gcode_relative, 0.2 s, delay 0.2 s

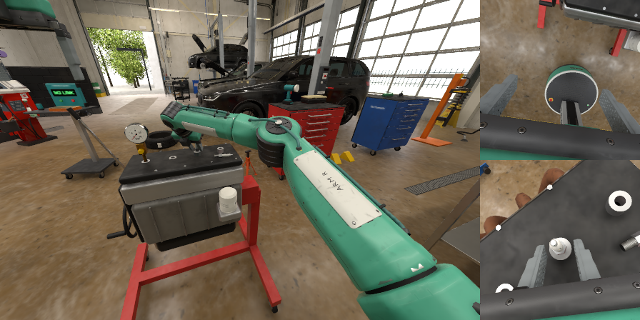R 843 -52 41, 49 -28 -82, -50 -87 0, 37. L 614 236 336, 0 0 -100, 0 -100 0, 110. Camera 142 -28 336, 84 -28 -47, -32 -95 0

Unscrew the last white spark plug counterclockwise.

T1 G91 G1 X0.3 Y0.0 Z-0.4 A-0.1 B0.0 C-1.7 S0.0
T2 G91 G1 X-0.5 Y0.3 Z0.3
